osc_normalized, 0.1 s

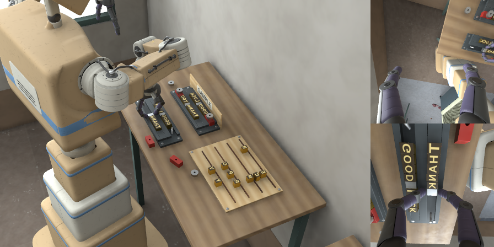R 317 -14 28, 0 0 -100, -97 25 0, 24, tips 0 -21 146, 0 20 146. L 347 300 275, 0 0 -100, 0 -100 0, 126, tips 0 75 146, 0 -74 147. Base. Camera -433 -1168 1239, 46 57 -68, 78 -63 0

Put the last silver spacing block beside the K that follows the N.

[-0.001, -0.017, 0.036, 0.000, 0.000, 0.000, 0.56, 0.000, 0.000, 0.000, 0.000, 0.000, 0.000, 0.000, 0.000, 0.000, 0.000, 0.000, 0.000, -1.00, 0.000, 0.000, 0.000, 0.000, 0.000, 0.000, 0.000, 0.000, 0.000]
